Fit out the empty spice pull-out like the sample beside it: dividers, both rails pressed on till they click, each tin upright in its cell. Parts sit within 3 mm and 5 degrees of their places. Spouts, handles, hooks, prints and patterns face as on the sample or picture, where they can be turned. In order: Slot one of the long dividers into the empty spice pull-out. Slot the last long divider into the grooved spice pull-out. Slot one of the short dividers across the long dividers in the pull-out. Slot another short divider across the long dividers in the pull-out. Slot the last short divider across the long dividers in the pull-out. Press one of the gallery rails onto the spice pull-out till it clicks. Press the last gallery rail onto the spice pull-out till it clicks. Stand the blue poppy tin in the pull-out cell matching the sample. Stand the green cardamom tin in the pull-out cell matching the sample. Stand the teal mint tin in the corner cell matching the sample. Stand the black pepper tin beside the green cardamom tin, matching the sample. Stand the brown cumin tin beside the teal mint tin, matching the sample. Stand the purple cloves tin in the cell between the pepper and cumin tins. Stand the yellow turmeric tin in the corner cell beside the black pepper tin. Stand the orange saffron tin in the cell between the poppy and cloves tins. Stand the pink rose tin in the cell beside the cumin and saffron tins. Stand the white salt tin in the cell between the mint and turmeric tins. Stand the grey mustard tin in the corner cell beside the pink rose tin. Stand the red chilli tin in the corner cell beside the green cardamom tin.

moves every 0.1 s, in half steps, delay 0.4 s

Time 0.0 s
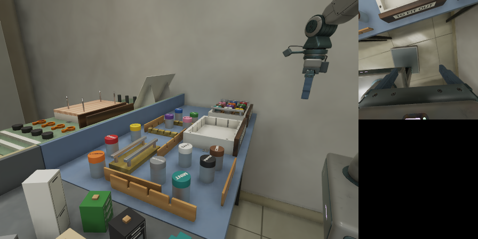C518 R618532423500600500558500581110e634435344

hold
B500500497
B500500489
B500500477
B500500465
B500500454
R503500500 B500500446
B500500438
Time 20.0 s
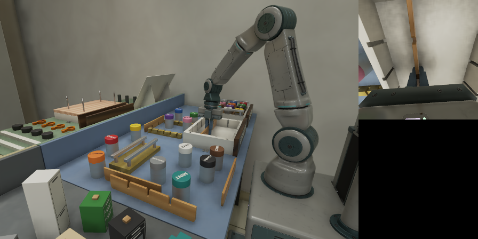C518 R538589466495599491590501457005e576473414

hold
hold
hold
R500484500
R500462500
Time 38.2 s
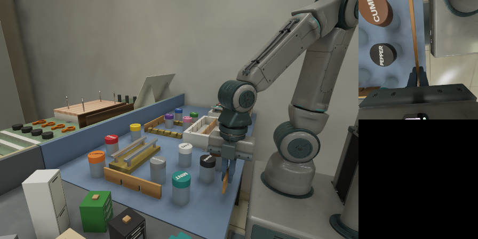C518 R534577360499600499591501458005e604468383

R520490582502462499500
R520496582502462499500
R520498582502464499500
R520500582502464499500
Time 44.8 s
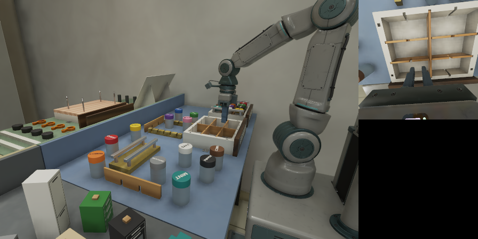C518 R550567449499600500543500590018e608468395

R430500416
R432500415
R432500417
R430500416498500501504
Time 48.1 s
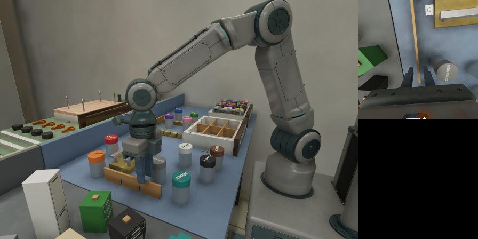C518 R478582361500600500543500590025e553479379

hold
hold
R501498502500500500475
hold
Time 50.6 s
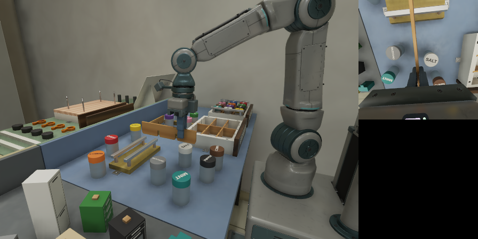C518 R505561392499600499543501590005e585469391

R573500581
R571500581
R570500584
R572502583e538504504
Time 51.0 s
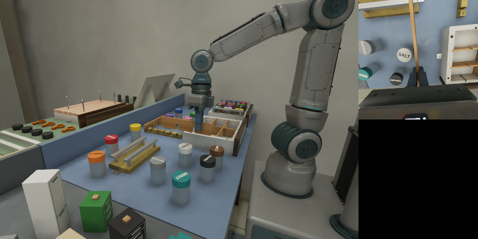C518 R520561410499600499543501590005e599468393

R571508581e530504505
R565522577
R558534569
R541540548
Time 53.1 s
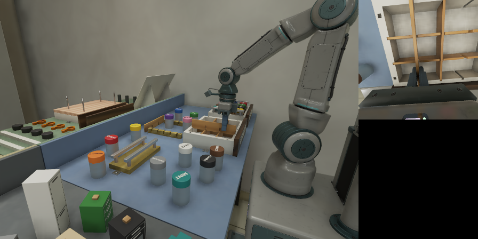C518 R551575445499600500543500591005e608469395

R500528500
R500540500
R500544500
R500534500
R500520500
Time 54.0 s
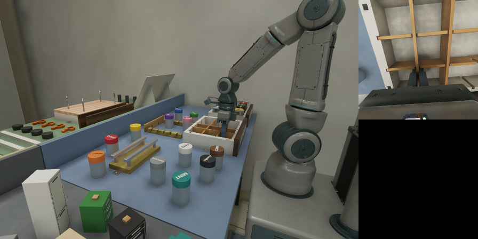C518 R551584445500600500543500590005e599468397

R500504500500500500513
hold
hold
hold
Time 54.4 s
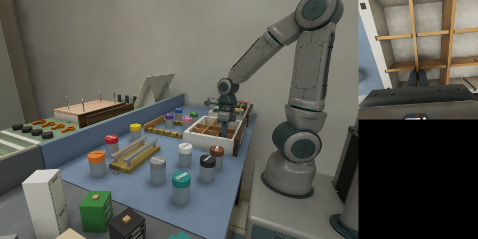C518 R551585445500600500543500590005e598468397

hold
hold
hold
hold
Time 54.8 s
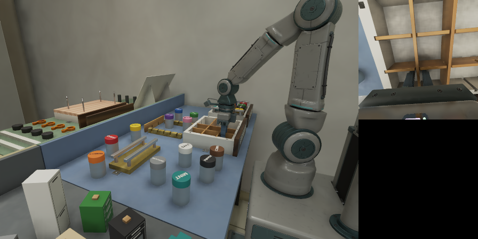C518 R551586445500600500543500590018e597468397

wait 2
R500482500
R500462500
R502438499
R496424501500502500500
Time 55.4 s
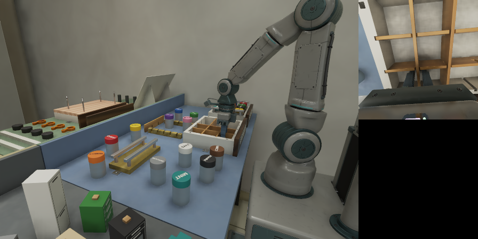C518 R551586445500600500543500590018e597468397

R478432511500512500500
R457452522500524500500
R437474532499532498500
R428488535497536499500
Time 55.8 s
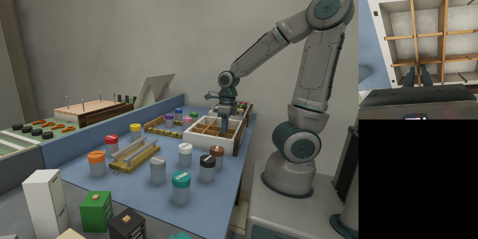C518 R551576445499600500543500590018e605468396

R424496537498538501500
R425498539501538502500
R425500539501538502500
R424502537500538500503
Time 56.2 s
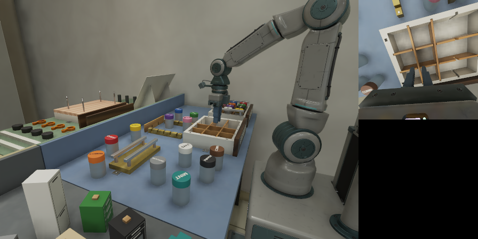C518 R541566450500600500559500581018e602468396

R424500537500538500500
R424500537500538500504e415526513
R425500539501538502500e415530513
R425500539501538502500
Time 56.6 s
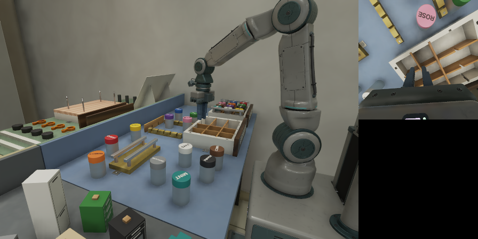C518 R525566458499600500579501561018e582469399

R425500539500538500500
R425502539500538500500
R425502539500538500500
R428500540501538502503
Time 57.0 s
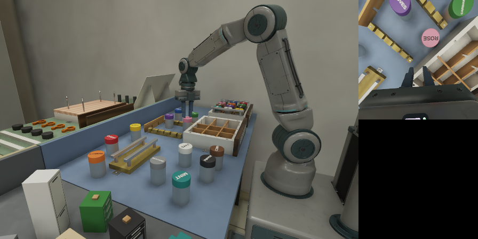C518 R508566467500600500593500536023e563475402

R425500539501538502500
R424500537500538500500
R425500539500538500500
R424500541501538502500
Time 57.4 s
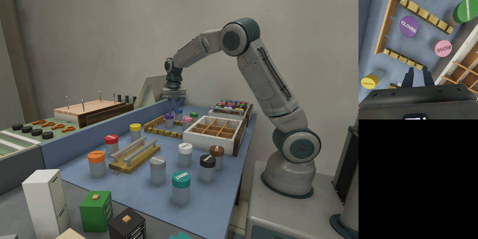C518 R492566475500600500600500508023e547483407

R426502541501538502500
R429508539501536502500
R445518529500526500500
R463526519500516500500
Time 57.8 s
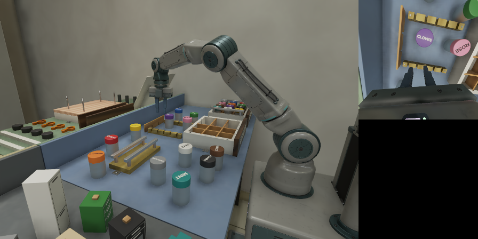C518 R476566483500600500598500480026e534496415

R480522510
R493514503
R500506500
R500502500
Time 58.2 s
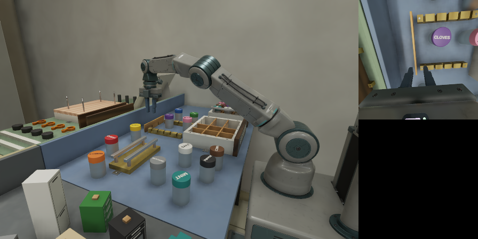C518 R463569490500600500591500459026e524511426

hold
hold
R499514498
R500530496
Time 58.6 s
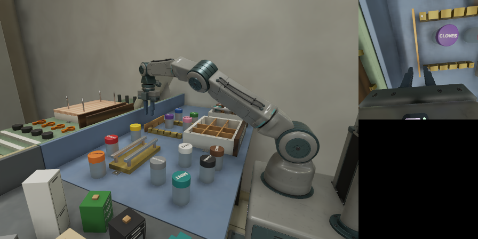C518 R461572491500600500590500457026e523515428

R500550494502498499500
R499558498
R500550500500498500500
R500532500
hold
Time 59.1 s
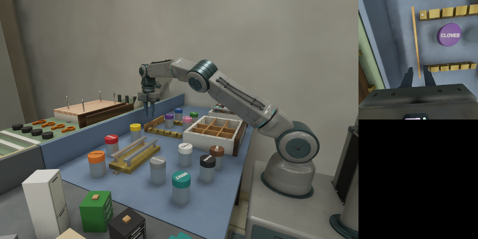C518 R461575490500600500590500457026e522515427

R499504498
R500500500
R500500500500500500474
hold
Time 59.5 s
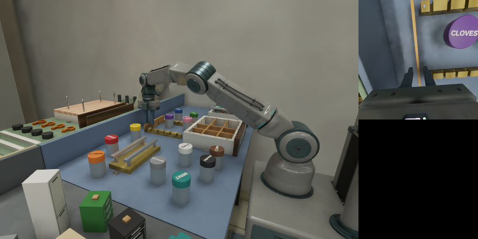C518 R461585490500600501591501458026e521517426

hold
hold
hold
hold
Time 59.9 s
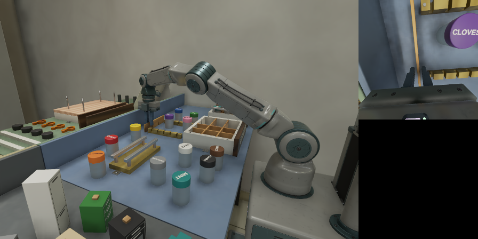C518 R461586490500600501591501458006e521517426

R500484500
R500466500
R504438500501498502500
R509420501500494500500
R529420497500482500500
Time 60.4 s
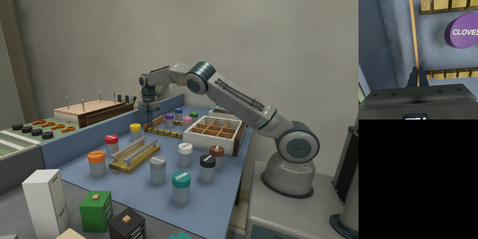C518 R461585490500600501591500458005e521517426

R551436493500470500500e530442473
R572452486500464500500
R581468487500462500500
R588480488499462498500
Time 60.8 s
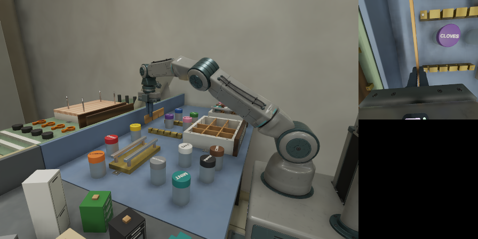C518 R462572490499600501592501462005e523513426

R589488486499464498500
R587494485500464500500
R587496487500462500500
R590498488501462497500
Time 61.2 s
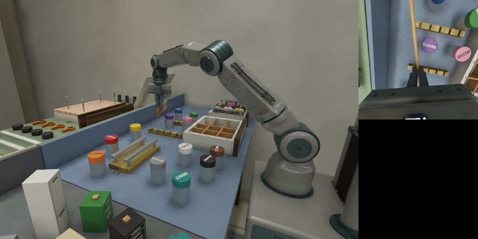C518 R478563488498600501599502488005e532499419

R590498488501464497500
R590498488500464500500
R590500488500464500500
R590500488500462500500
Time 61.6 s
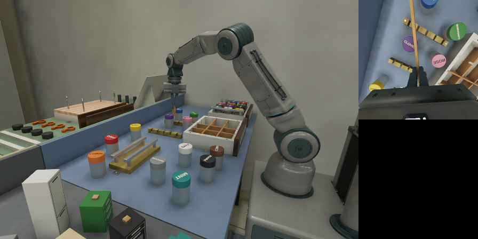C518 R497561485499600500599501515005e545486414

R587500487499462498500
R588498488499464498500
R588498488500464500500
R590498488500464500500
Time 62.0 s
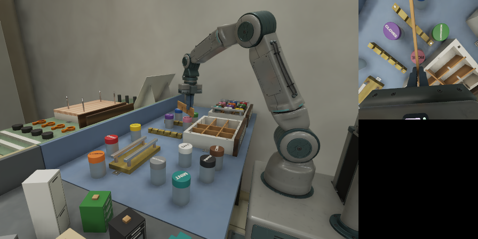C518 R516561482499600501591501541005e559477410

R590500488500462500500
R589502486502462499500
R587502487502464499500
R585508487499464498500
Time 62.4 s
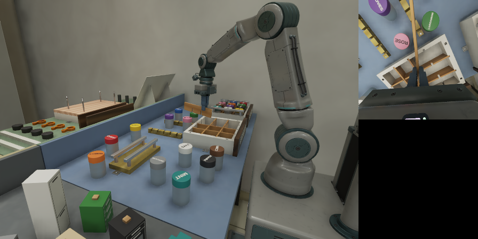C518 R536561479499600500576501565005e574472407

R580516490499466498500
R559526491500478500500
R535530495500490500500
R513524499
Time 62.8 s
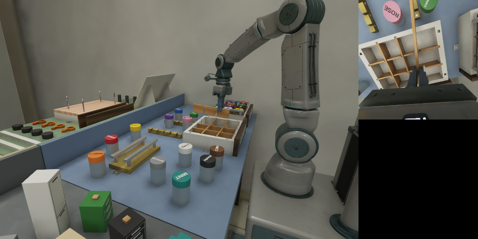C518 R555562477499600501555500583005e587469402

R504512500
R502504499500500500500
hold
hold
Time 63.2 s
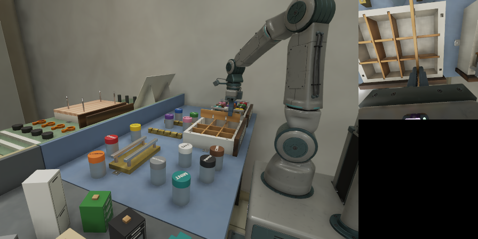C518 R566567475499600500543500590005e593468400

R501504502
R501510502
R503512501
R502510499
R500508500
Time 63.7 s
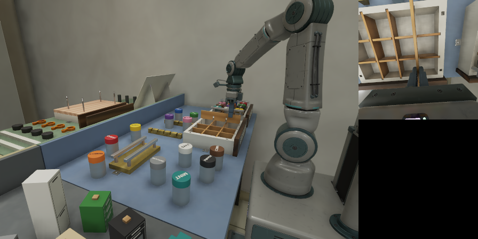C518 R566568475499600500543500590005e592468401

R498508501
R500506500
hold
R500500500
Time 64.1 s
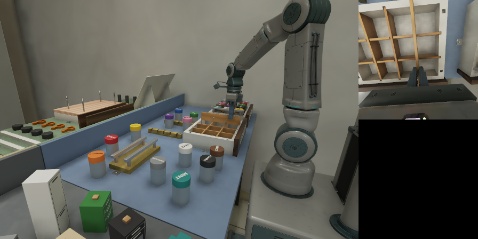C518 R566571475499600500543500590005e591469402

hold
R500502500
R500514500
R500528500
R500540500
R500544500
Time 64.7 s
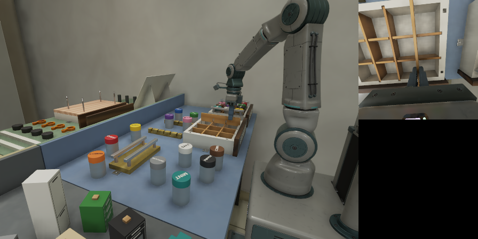C518 R566572475499600500543500590005e590469402

R500534500
R500520500
hold
hold
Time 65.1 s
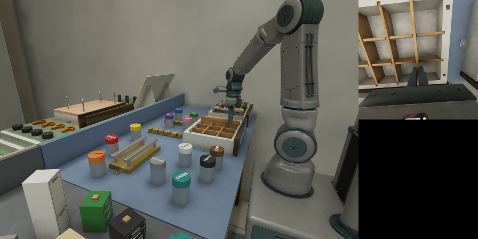C518 R566577475499600500543500590005e587469404

hold
hold
R502506499500500500513
hold
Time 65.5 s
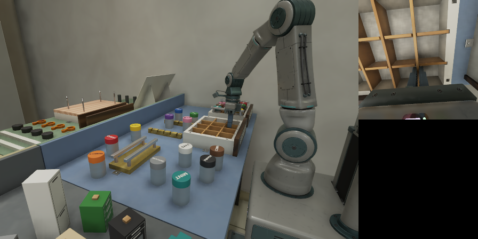C518 R566581475500600500543500590005e584470407

hold
hold
hold
hold
hold
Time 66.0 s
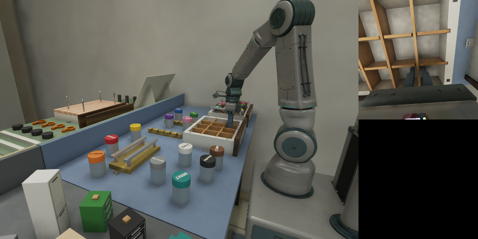C518 R566582475500600500543500590018e584470407

hold
hold
hold
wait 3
R500484500
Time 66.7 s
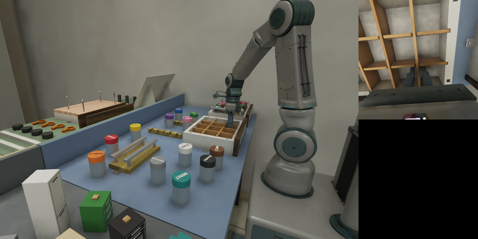C518 R566582475500600500543500590018e584470407

R498464501
R497442499502498499500
R491430495500494500500
R471438481500484500500
R448456467500472500500
R432474458500464500500
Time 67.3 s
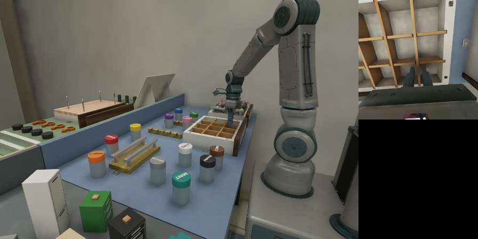C518 R566577475499600500543500590018e586469405

R426486454500462500500
R423496453500462500500
R423498453500464500503
R423500453500464500500
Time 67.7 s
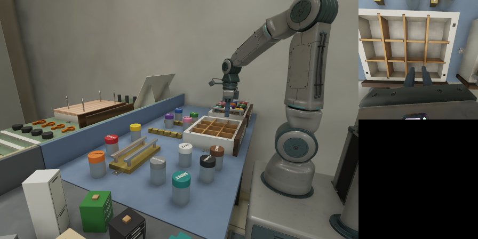C518 R558565470499600501529500596018e594468399

R422500451498462501504
R422500451498462501500
R423500453500464500504
R423500453500464500500
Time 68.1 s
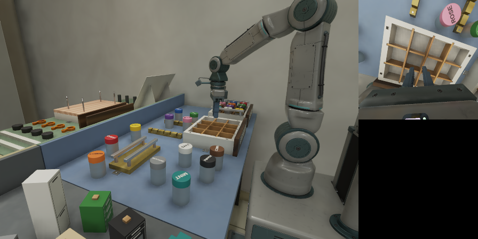C518 R542564460500600501501499600021e593468398

R421500454498462501504
R423500453498462501500
R423500453500464500500
R423500453501464502500
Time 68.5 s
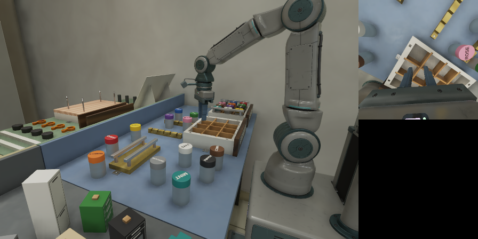C518 R525564450500600500474499596029e588468398

R423500453501462502500
R423500453500462500500e449514490
R423500453500464500500
R420500452498464501500
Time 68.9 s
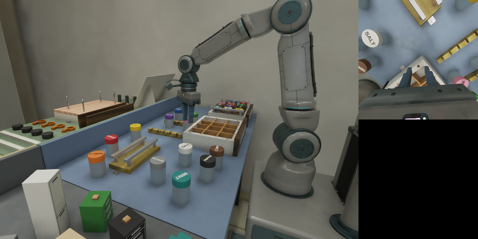C518 R508564440500600500448500585033e579470398

R424500455498464501500
R424504455500464500500
R428508456501466502500
R445518466501476502500
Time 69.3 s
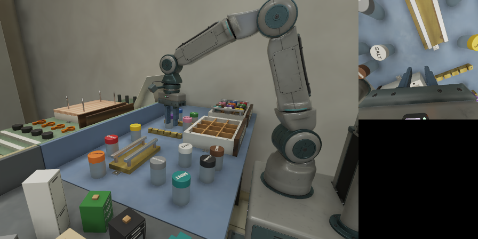C518 R491564429500600500426500568033e568472397

R463528478498488501500
R483524490498494501500
R495514498
hold
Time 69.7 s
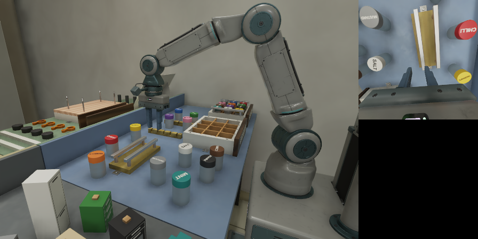C518 R475565420500600500412500547033e557477396

R500502500
hold
hold
R495504493
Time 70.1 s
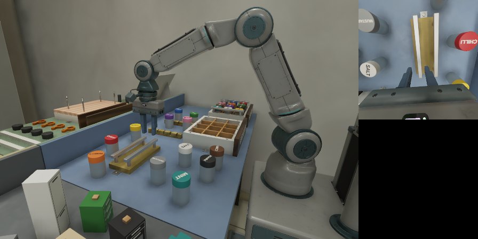C518 R472570418500600500410500543033e552479396

R488512486
R483528479
R485544478
R490552485
R495550493
